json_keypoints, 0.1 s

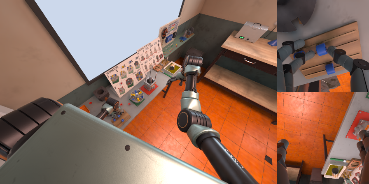R 637 -63 291, 9 2 -100, 2 100 2, 126, tips 0 -75 146, 12 74 147, -12 74 147. L 310 318 36, 0 0 -100, 72 -69 0, 32, tips 0 17 145, 12 -41 146, -12 -23 147. Base. Camera 118 31 854, 51 23 -83, 41 -91 0
{"right": {"points": [625.7, -65.1, 410.9, 635.3, -135.5, 289.7, 638.7, 10.5, 293.2], "thumb": [0.0, -74.9, 145.6], "index": [11.5, 73.6, 146.7], "middle": [-11.5, 73.6, 146.7]}, "left": {"points": [310.4, 318.4, 155.6, 329.1, 300.0, 35.7, 291.6, 336.0, 35.6], "thumb": [0.0, 17.2, 145.5], "index": [11.5, -40.9, 146.4], "middle": [-11.5, -23.0, 146.7]}, "base": [0.0, 0.0, 0.000]}

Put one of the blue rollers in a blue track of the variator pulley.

{"right": {"points": [626.0, -65.1, 410.7, 635.6, -135.5, 289.5, 638.9, 10.5, 293.0]}, "left": {"points": [310.7, 318.6, 155.8, 327.3, 302.1, 35.8, 293.9, 334.3, 35.7], "thumb": [0.0, 15.2, 145.5], "index": [11.5, -41.3, 146.5], "middle": [-11.5, -14.3, 146.7]}, "base": [0.1, -0.1, 0.000]}
